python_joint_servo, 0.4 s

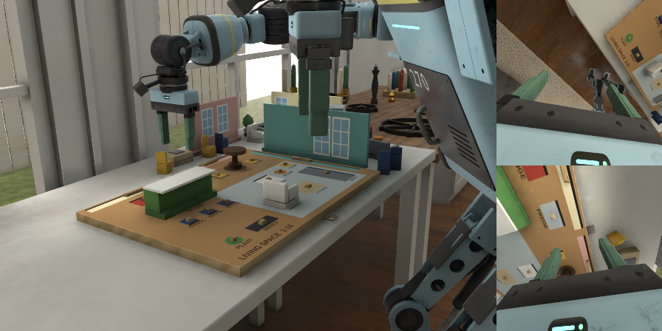R joints 118 19 -102 61 -83 80 -11, 635 -155 105, 0 0 -100, 80 -60 0, 71. L joints 8 113 29 122 113 -86 40, 385 376 269, 0 1 -100, 0 -100 -1, 110. Torso joints 408. Base. Camera 458 977 393, 1 -95 -30, -100 0 -3
right.servo_j([2.057, 0.334, -1.786, 1.072, -1.453, 1.398, -0.198])
right.gripper.move(0.071)
left.servo_j([0.143, 1.971, 0.501, 2.127, 1.968, -1.502, 0.704])
left.gripper.move(0.110)
torso.move(0.408)
base.move(0.000, 0.000, 0.000)

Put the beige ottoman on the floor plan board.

right.servo_j([2.016, 0.468, -1.781, 0.997, -1.464, 1.376, -0.389])
left.servo_j([0.143, 1.972, 0.501, 2.127, 1.968, -1.502, 0.704])
